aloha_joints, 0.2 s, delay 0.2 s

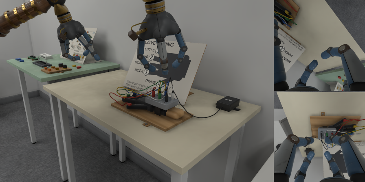R joints 59 60 -96 118 47 -89 13, 642 -214 221, 28 1 -96, 68 70 20, 56, tips 0 -37 179, 38 0 179, 0 38 178, -38 0 179. L joints 77 37 -97 126 27 -99 37, 589 253 196, 34 0 -94, -94 0 -34, 21, tips 0 21 163, 146 0 158, 0 -21 163, -146 0 157. Torso joints 503. Base. Camera 89 -667 373, 65 69 -33, 73 -69 0
[1.351, 0.638, -1.693, 2.206, 0.478, -1.724, 0.644, 0.11, 0.000, 0.021, 0.163, 0.146, 0.000, 0.158, 0.000, -0.021, 0.163, -0.146, 0.000, 0.157, 1.026, 1.047, -1.683, 2.058, 0.821, -1.561, 0.223, 0.28, 0.000, -0.037, 0.179, 0.038, 0.000, 0.179, 0.000, 0.038, 0.178, -0.038, 0.000, 0.179, 0.503, 0.000, 0.000, 0.000]

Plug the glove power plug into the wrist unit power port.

[1.346, 0.638, -1.688, 2.203, 0.479, -1.725, 0.645, 0.11, 0.000, 0.020, 0.163, 0.145, 0.000, 0.158, 0.000, -0.021, 0.163, -0.146, 0.000, 0.157, 1.094, 1.042, -1.726, 2.160, 0.744, -1.556, 0.255, 0.29, 0.000, -0.038, 0.179, 0.038, 0.000, 0.178, 0.000, 0.039, 0.178, -0.038, 0.000, 0.179, 0.503, 0.000, 0.000, 0.000]
